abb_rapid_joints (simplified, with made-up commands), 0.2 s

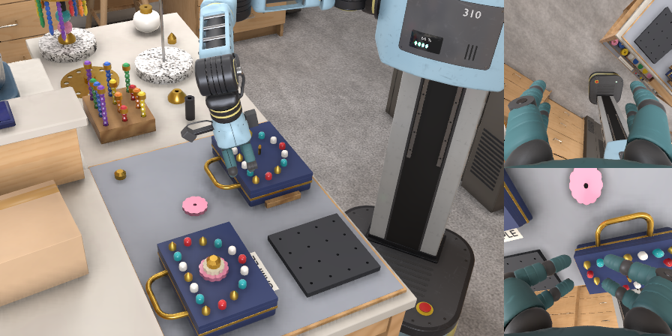R joints 92 54 -93 82 -77 90 -11, 510 -290 101, -13 17 -98, -78 -62 0, 37, tips 19 -27 112, 19 26 112, -19 27 112, -19 -27 112. L joints 145 38 -126 84 -50 98 -55, 474 234 343, 0 0 -100, 0 -100 0, 112, tips 19 66 131, 19 -66 131, -19 -66 131, -19 66 131. Torso joints 617. Base. Camera 1408 128 920, -71 -31 -64, -42 90 3
T_ROB_R: MoveAbsJ [91.5,54.3,-93.3,82.0,-77.0,90.1,-11.0], v10, fine, tool0;
T_ROB_R: g_MoveTo 37.1;
T_ROB_R: Set_thumb [18.6,-27.1,112.0];
T_ROB_R: Set_index [18.6,26.2,111.9];
T_ROB_R: Set_middle [-18.6,26.6,112.4];
T_ROB_R: Set_ring [-18.6,-26.8,111.9];
T_ROB_L: MoveAbsJ [145.2,38.3,-125.8,84.2,-50.3,98.2,-54.9], v10, fine, tool0;
T_ROB_L: g_MoveTo 111.7;
T_ROB_L: Set_thumb [18.5,66.1,131.0];
T_ROB_L: Set_index [18.6,-66.1,131.0];
T_ROB_L: Set_middle [-18.6,-66.1,131.0];
T_ROB_L: Set_ring [-18.6,66.1,131.0];
Set_torso [616.6];
Set_base [0.0,0.0,0.0];

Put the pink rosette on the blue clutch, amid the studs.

T_ROB_R: MoveAbsJ [91.3,50.2,-94.5,69.6,-83.8,89.4,-28.8], v300, fine, tool0;
T_ROB_R: g_MoveTo 39.5;
T_ROB_R: Set_thumb [18.6,-27.6,112.1];
T_ROB_R: Set_index [18.6,28.2,112.9];
T_ROB_R: Set_middle [-18.6,27.6,112.5];
T_ROB_R: Set_ring [-18.6,-28.1,112.2];
T_ROB_L: MoveAbsJ [145.2,38.4,-125.9,84.3,-50.3,98.2,-54.8], v10, fine, tool0;
Set_base [0.1,-0.1,0.0];
